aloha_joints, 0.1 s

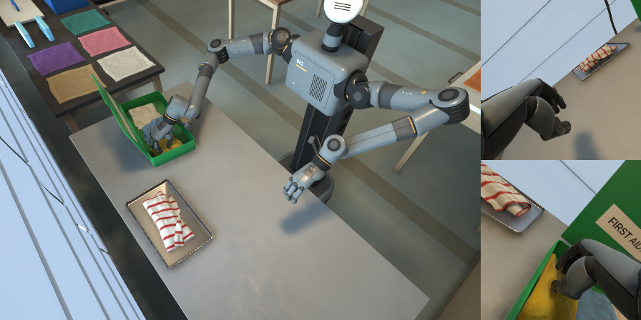R joints 56 58 -65 85 47 -54 58, 714 -268 55, 0 0 -100, 99 -12 0, 22, tips 17 27 123, 25 66 125, 6 66 124, -14 67 121. L joints 20 121 -40 143 32 -32 90, 499 296 182, 20 -1 -98, -98 2 -20, 26, tips 17 -26 123, 25 -68 124, 6 -68 124, -14 -68 121. Torso joints 632. Base. Camera 1020 594 1106, -40 -45 -80, -77 63 3
[0.345, 2.108, -0.694, 2.488, 0.554, -0.550, 1.562, 0.27, 0.017, -0.026, 0.123, 0.025, -0.068, 0.124, 0.006, -0.068, 0.124, -0.014, -0.068, 0.121, 0.972, 1.006, -1.141, 1.488, 0.813, -0.942, 1.015, 0.23, 0.017, 0.027, 0.123, 0.025, 0.066, 0.125, 0.006, 0.066, 0.124, -0.014, 0.067, 0.121, 0.632, 0.000, 0.000, 0.000]

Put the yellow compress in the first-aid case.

[0.345, 2.108, -0.693, 2.488, 0.554, -0.551, 1.562, 0.27, 0.017, -0.026, 0.123, 0.026, -0.069, 0.124, 0.006, -0.069, 0.124, -0.014, -0.068, 0.121, 0.966, 1.006, -1.142, 1.489, 0.807, -0.937, 1.018, 0.23, 0.017, 0.027, 0.123, 0.025, 0.066, 0.125, 0.006, 0.067, 0.124, -0.015, 0.067, 0.121, 0.632, 0.000, 0.000, 0.000]
